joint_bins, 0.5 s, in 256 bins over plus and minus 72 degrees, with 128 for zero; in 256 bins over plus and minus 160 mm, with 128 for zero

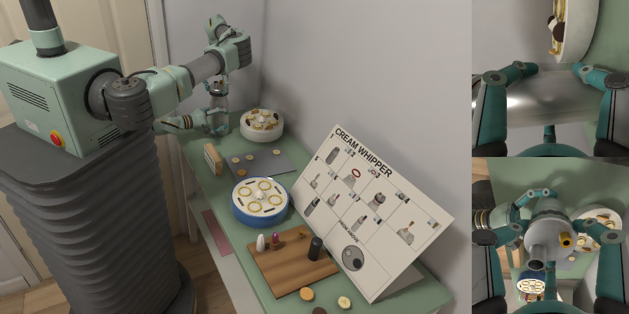R joints 94 14 -97 66 -117 103 -103, 605 -78 211, 1 -1 -100, 54 -84 1, 70, tips 0 -43 146, 37 21 146, -37 22 146. L joints 21 3 -47 84 -32 -25 92, 599 -99 89, 87 -49 -10, -32 -40 -86, 78, tips 0 44 146, 31 -10 144, -55 -34 146. Torso joints 468. Base. Camera -393 -762 813, 67 40 -62, 52 -85 1

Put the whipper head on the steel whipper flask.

128 127 124 126 133 124 95 100 128 128 128 128 128 128 128 128 128 128 128 128 128 128 128 128 114 128 129 128 128 127 128 128 128 128 128 128 128 128
